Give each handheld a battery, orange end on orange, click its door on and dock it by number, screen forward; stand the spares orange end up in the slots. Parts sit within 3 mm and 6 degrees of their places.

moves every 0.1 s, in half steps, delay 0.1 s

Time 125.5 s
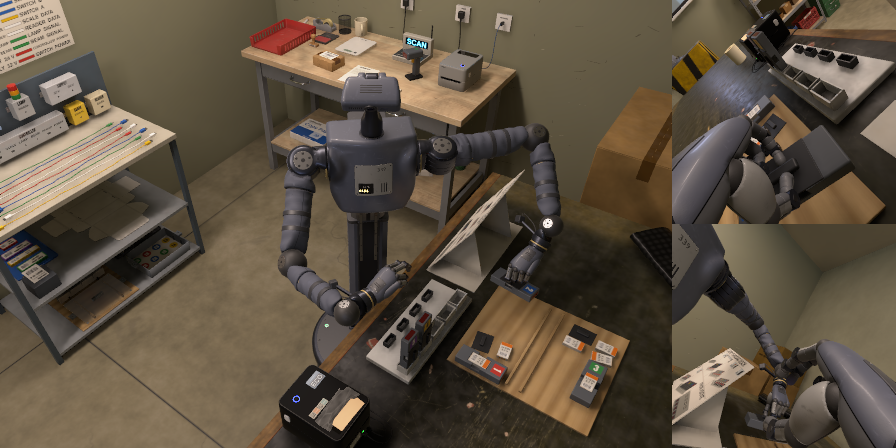C541 R537810543561554558548417527046t515516624i523577626m506577626r490540566l478539559e454820567 L633849573491599493578512561003t519467607i518442609m507455563r490457556l478458551e656764656

L419422481478556504500
L417432483476556504500
L415442484476556504500
L417452484474556504500
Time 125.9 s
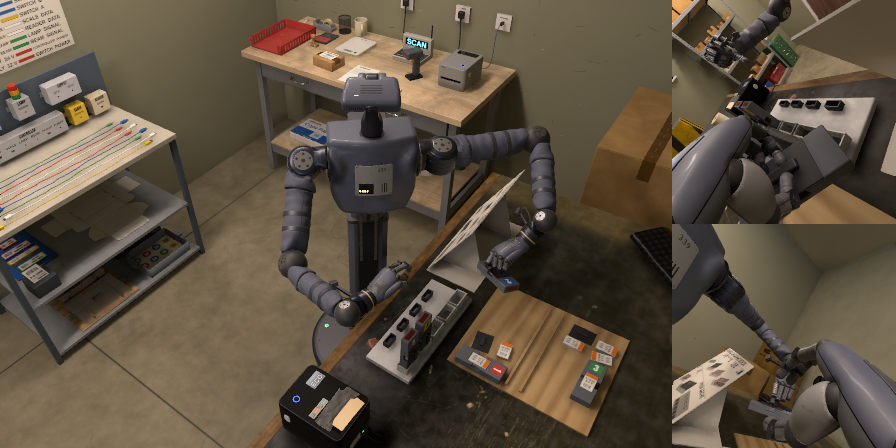C541 R537810542561554558548417527046t515516624i523577626m506577626r490540566l478539559e454820567 L616833569484597481595520523003t519467607i518442609m507455563r490457556l478458551e657765654

L417458483474556504500
L417464481472554503500
L417466481472554501500
L417472483472554501500
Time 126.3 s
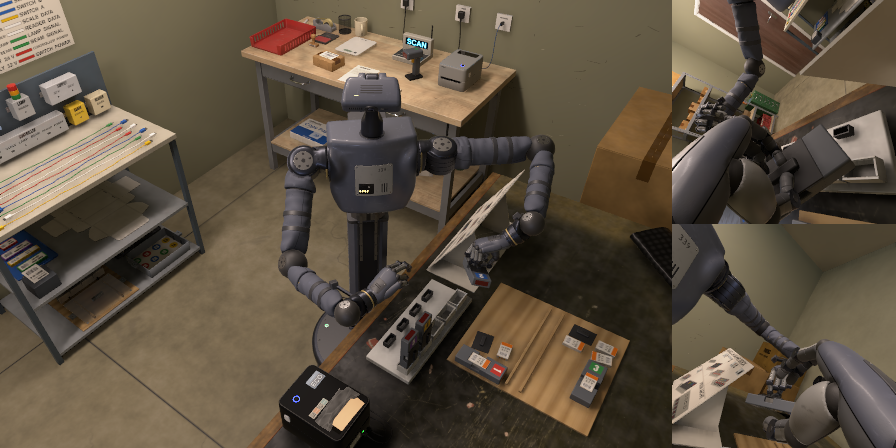C541 R537810542561554558548417527046t515516624i523577626m506577626r490540566l478539559e454820567 L598825564472591471595522478003t519467607i518442609m507455563r490457556l478458551e658768643

L417478483470554501500
L417486481470554501500
L419494481470554499500
L419508481470552499500
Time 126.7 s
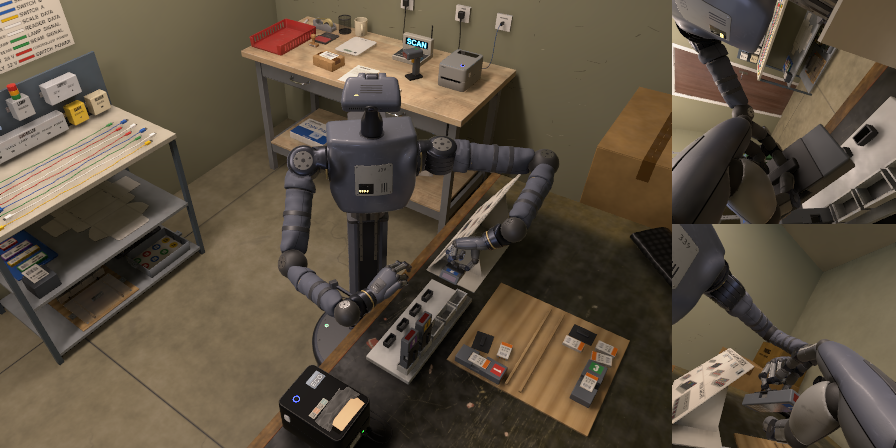C541 R537810542561554558548417527046t515516624i523577626m506577626r490540566l478539559e454820567 L579821560459584466578513439003t519467607i518442609m507455563r490457556l478458551e658771627

L419516481468552501500
L425520483472548501500
L435518486476540500500
L455512490482528498500e477504448
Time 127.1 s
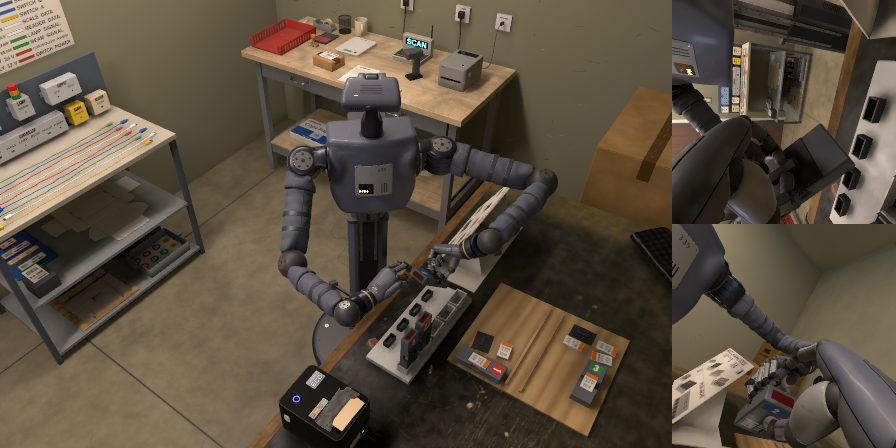C541 R537810542561554558548417527046t515516624i523577626m506577626r490540566l478539559e454820567 L563824556446577466550497414003t519467607i518442608m507455563r490457556l478458551e652776608

L472506494488518499500
hold
L498500502
hold
